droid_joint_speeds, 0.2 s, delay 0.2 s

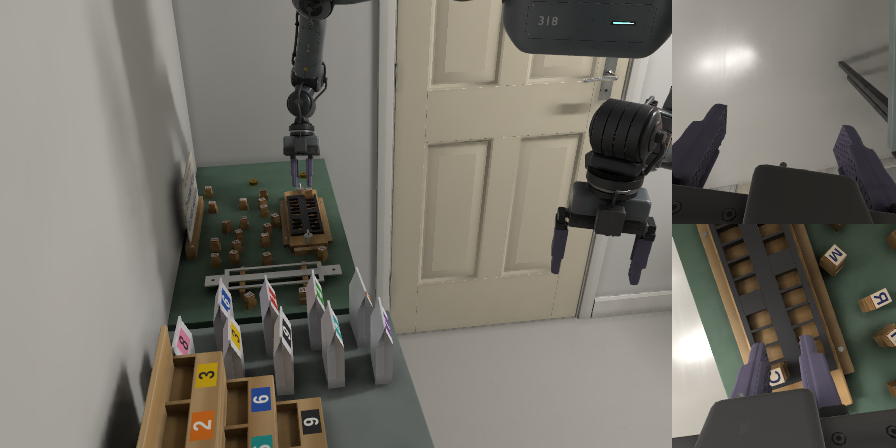R joints -43 83 -78 72 58 14 84, -18 -644 84, 44 12 -89, 26 -96 0, 28. L joints 34 -14 -17 78 -4 -115 25, 564 29 291, 0 0 -100, 0 -100 0, 94. Torso joints 669. Base. Camera 1365 -96 773, -83 -27 -48, -30 95 -2

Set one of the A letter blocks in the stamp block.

[0.51, 0.37, 0.59, 0.35, -1.79, -0.19, 1.26, 0.70, 0.00, 0.00, 0.00, 0.00, 0.00, 0.00, 0.00, 0.00, 0.000, 0.000, 0.000, 0.00]
